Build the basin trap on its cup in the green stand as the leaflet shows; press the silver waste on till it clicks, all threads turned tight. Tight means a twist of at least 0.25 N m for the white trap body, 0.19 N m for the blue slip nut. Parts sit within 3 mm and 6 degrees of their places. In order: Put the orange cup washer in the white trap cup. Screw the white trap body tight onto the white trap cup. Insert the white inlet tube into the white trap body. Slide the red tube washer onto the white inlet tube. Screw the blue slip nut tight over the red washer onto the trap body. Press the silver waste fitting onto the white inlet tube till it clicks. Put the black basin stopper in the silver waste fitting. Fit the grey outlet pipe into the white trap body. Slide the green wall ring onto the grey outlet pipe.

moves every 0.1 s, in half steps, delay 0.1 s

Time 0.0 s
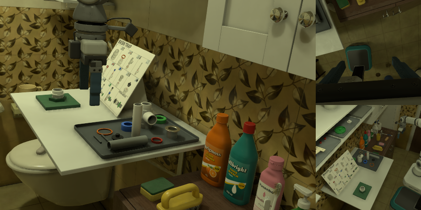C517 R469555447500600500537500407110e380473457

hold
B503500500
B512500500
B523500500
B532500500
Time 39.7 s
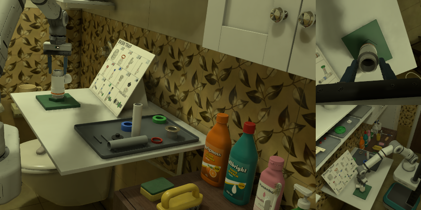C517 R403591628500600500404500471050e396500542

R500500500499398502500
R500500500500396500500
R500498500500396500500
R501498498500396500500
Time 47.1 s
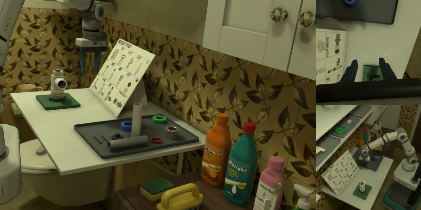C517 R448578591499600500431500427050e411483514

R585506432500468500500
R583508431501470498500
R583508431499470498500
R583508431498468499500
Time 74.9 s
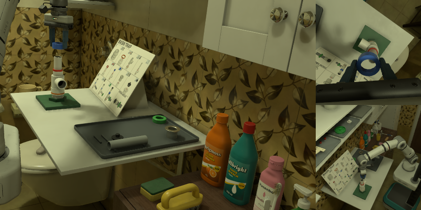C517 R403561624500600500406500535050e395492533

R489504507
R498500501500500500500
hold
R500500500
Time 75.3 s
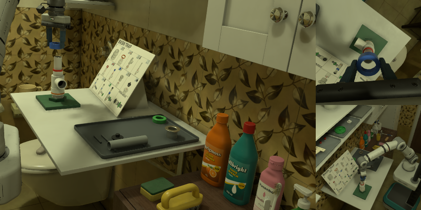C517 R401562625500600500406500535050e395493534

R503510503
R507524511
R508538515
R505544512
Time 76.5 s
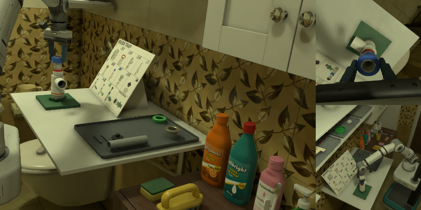C517 R403577628500600500406500535050e396497539

R500498500
hold
R500502500
R500516500
R500530500
R501538498
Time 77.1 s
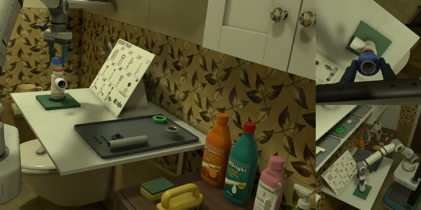C517 R403580628500600500406500535050e396498539

R501540498
R500530500
R500520500
hold
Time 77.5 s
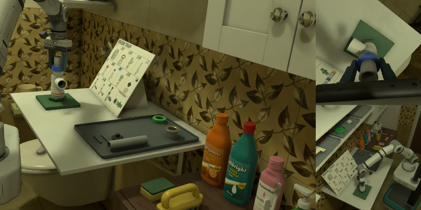C517 R403587628500600500406500535050e396499541

R500502500
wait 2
R500500500
R498502499
hold
R500502500
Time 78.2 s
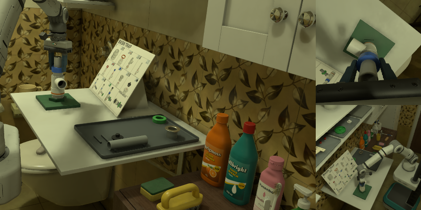C517 R403587628500600500406500535050e396499541

hold
hold
R500502500500546500500
R500502500500592500500
R500502500500608500500
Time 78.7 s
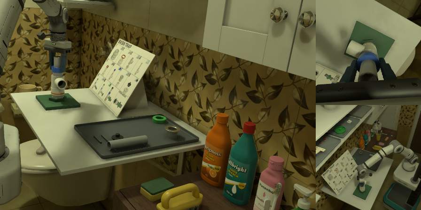C517 R403587628500600500423500563050e396499541

R500502500500610500500
R500500500500610500500
R500500500500610500500
R500500500500610500500
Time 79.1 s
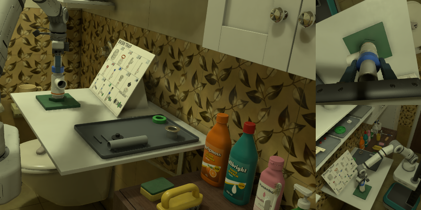C517 R403587628500600500494500600050e396499541

R500500500500610500500
R500500500500610500500
R500500500500608500500
R501500498500608500500
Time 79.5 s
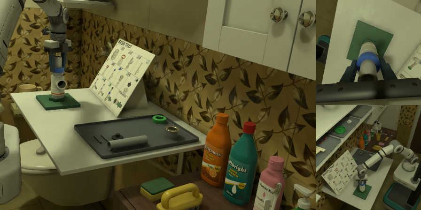C517 R403587628500600500569500572050e396499541

R501500498498610499500
R500500500498610499500
R500500500498610499500
R501500498498610499500
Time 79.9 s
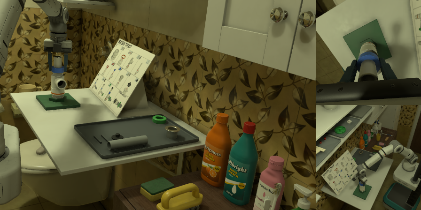C517 R403587628499600500600501498050e396499541

R501500498498610499500
R501500498499610498500
R501500498499608498500
R501500498498608499500
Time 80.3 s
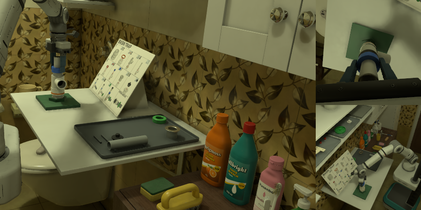C517 R403588628500600500567501425050e396499541

R501500498498610499500
R501500498498610499500
R499500498498610499500
R499500498498610499500
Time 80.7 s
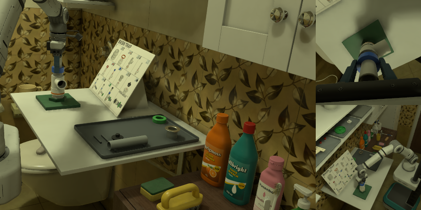C517 R403588628500600501490501400050e396499541

R499500498498610499500
R499500498498610499500
R501500498498610499500
R501500498498610501500
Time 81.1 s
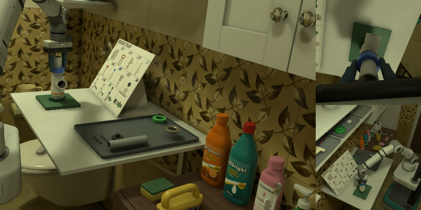C517 R403588628500600501420501440050e396499541

R500500500498602501500
R498500499498564499500
hold
hold
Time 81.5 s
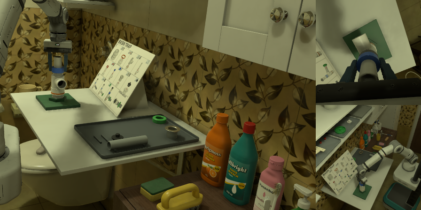C517 R403588628501600500401501484050e396499541

R500500500499500502500
hold
hold
R498500499500500500510
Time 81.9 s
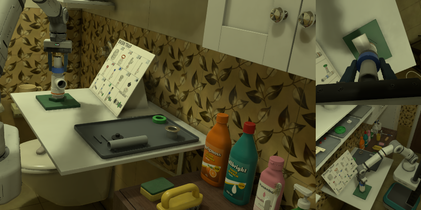C517 R403588628500600500401500484050e396499541

hold
hold
hold
R502500499499494502500
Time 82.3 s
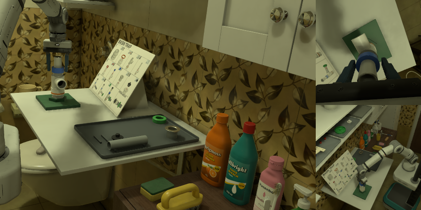C517 R403588628500600500401500484060e396499541

R501500498499454502500
R500498500500412500500
R500498500500394500500
R500500500500390500500
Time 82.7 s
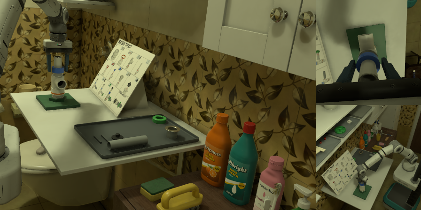C517 R403588628500600500423500436060e396499541

R500500500500390500500
R500500500499390502500
R500500500499390502500
R500500500500390500500
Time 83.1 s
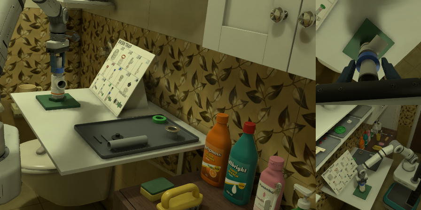C517 R403588628500600500496500400060e396499541

R500500500500388500500
R500498500499388502500
R500500500499390502500
R500500500500390500500
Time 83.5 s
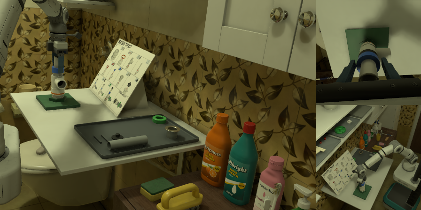C517 R403588628500600500564500423060e396499541

R498500499500390500500
R500498500500390500500
R500500500500390500500
R500500500500390500500
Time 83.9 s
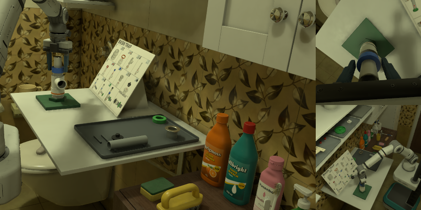C517 R403588628500600500600500505060e396499541

R500500500499390502500
R500498500499390502500
R501500498500390500500
R501500498500390500500
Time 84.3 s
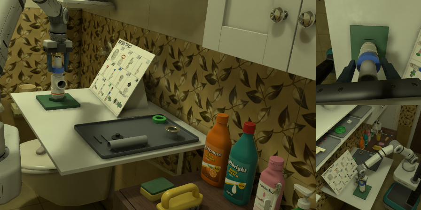C517 R403588628500600500563500577060e396499541

R500500500500388500500
R500500500502388501500
R500500500502390501500
R500498500500390500500
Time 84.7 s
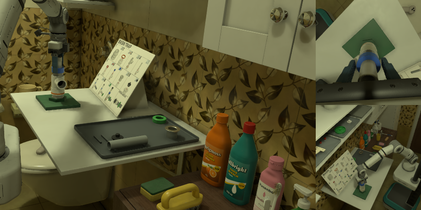C517 R403588628500600500485499599060e396499541

R500498500500390500500
R500500500500390500500
R500500500500390500500
R500500500500398500500
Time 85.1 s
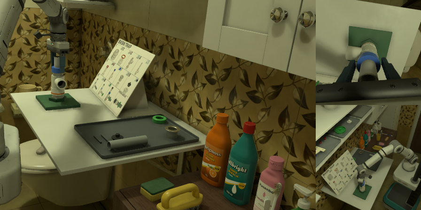C517 R403588628500600500417500556060e396499541

R500500500500436500500
R500498500500476500500
hold
R500500500500500500479
